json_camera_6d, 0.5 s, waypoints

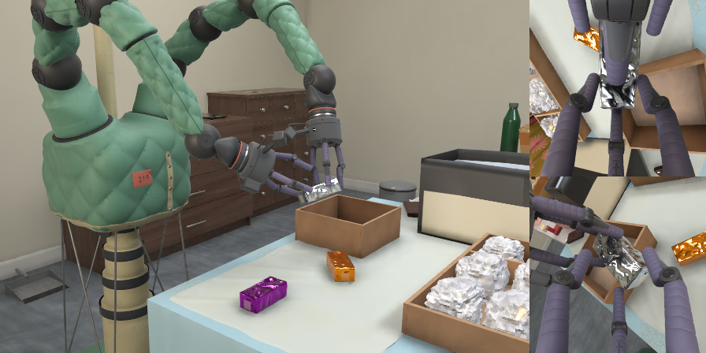R 87 15 1113, 89 36 29, 18 32 -93, 64. L 146 14 1139, 6 99 -16, -78 15 61, 48. Camera 440, 0 -97 -23
{"right": {"position": [0.087, 0.015, 1.113], "rotation": [0.427, -0.877, -0.220, 0.176, 0.319, -0.931], "gripper": 0.064}, "left": {"position": [0.146, 0.014, 1.139], "rotation": [-0.621, -0.084, -0.779, -0.781, 0.148, 0.607], "gripper": 0.048}}

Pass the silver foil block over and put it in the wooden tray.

{"right": {"position": [-0.023, 0.018, 1.050], "rotation": [0.585, -0.793, -0.166, 0.074, 0.257, -0.964], "gripper": 0.064}, "left": {"position": [0.184, 0.024, 1.209], "rotation": [-0.123, -0.111, -0.986, -0.991, -0.029, 0.127], "gripper": 0.045}}
